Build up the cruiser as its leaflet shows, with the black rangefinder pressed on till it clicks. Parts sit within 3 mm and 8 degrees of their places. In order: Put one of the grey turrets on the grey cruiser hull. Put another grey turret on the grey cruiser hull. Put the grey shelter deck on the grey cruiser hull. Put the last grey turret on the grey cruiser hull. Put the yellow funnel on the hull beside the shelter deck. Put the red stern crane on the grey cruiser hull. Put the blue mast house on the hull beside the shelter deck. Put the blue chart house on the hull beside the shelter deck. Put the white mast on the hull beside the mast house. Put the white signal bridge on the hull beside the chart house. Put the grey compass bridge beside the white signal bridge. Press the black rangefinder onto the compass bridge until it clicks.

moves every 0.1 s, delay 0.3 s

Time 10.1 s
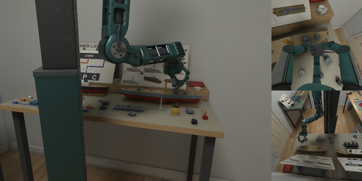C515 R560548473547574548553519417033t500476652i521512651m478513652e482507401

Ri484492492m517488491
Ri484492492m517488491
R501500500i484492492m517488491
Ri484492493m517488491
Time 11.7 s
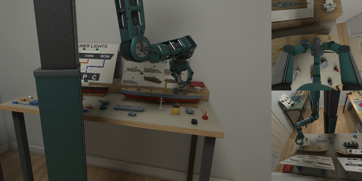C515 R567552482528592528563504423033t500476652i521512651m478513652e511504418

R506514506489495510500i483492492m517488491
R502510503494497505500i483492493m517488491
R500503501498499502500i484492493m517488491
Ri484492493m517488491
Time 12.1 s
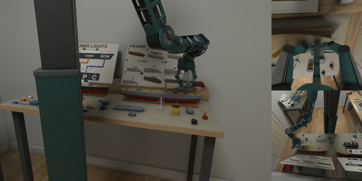C515 R571558486503600503570500429033t500476652i522512651m478513652e530491434

Ri483492492m517488491
Ri483492492m517488491
R499502500i483492492m517488491
R498504500499500500500i483492492m517488491
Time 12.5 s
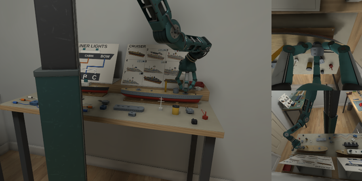C515 R571559486500600499572500430033t500476652i522512652m478513652e532490436

R498504500i483492492m517488491
R500503501i483492492m517488491
R500503500i483492492m517488491
R500504500i483492492m517488491
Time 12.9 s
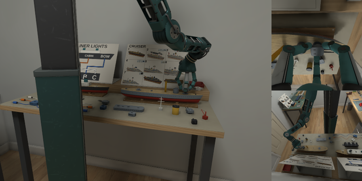C515 R571560486500600499572499430033t500476652i522512651m478513652e532490436

R500505500i483492492m517488491
R500504500i483492493m517488491
R500502500i483492493m517488491
Ri483492493m517488491
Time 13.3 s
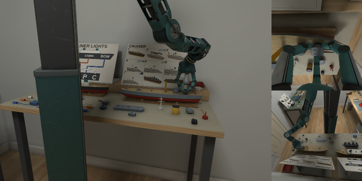C515 R571562486500600499572499430033t500476652i522512651m478513652e532489436

R500501499i483492492m517488491
Ri483492492m517488491
Rt500510496i486494494m514490493
Rt500504499i495498498m505496498
Rt500499500i501500500m499500500
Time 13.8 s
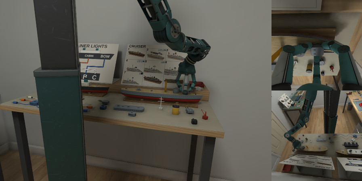C515 R571562486500600499572499430034t500476652i522513652m477513652e532489436

Rt500499500
Rt500498500i501501500m499501500
Rt500498500i502501500m498501500
Rt500495500i504502500m496503500
Rt500491500i507504500m493504500
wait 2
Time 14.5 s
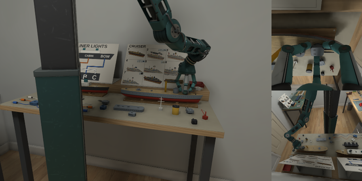C515 R571563486500600499572499430040t500473652i524514652m475514652e532489436

R500498500
R500488500502500499500
R498477500503500498500
R490471501506501494500
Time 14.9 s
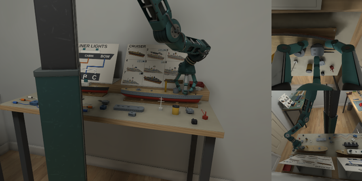C515 R571563486500600499572499430055t500464652i531518652m469518652e532489436

R480471501510501491500
R474473501512501490500
R463476502514501490500
R450479502517501491500
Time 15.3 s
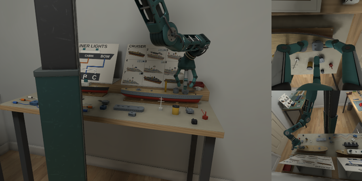C515 R569553487506600506571500430055t500464652i531518652m469518652e523497430

R442484501516501494500
R440489501512501499500
R441494501508501503500
R442498500506501506500
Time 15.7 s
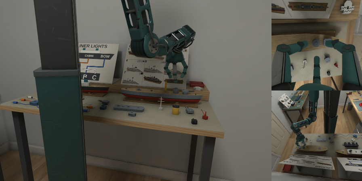C515 R551543488520594527570505429055t500464652i531518652m469518652e501506415

R444501498504501508500
R444503497503501508500
R444505496503500508500
R445507494502500509500
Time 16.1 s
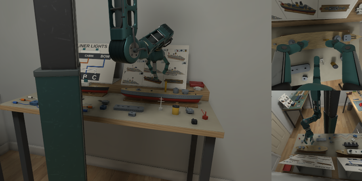C515 R525540488517591537568517429055t500464652i531518652m469518652e488507402

R445510493502500509500
R445514493501500509500
R447518492500500509500
R448521491498500509500
